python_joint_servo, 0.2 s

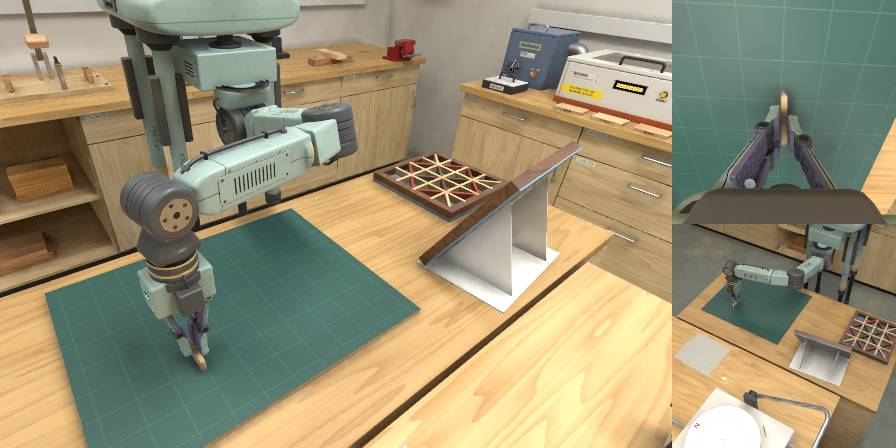R joints -6 105 92 84 -106 -90 -80, 688 -340 45, 0 0 -100, 5 -100 0, 7. Torso joints 617. Base. Camera 1146 -441 548, -65 53 -55, 61 79 4
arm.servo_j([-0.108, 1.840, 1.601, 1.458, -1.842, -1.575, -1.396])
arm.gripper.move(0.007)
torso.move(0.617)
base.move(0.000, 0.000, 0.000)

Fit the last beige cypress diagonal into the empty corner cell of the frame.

arm.servo_j([-0.137, 1.872, 1.568, 1.478, -1.871, -1.603, -1.405])
arm.gripper.move(0.000)
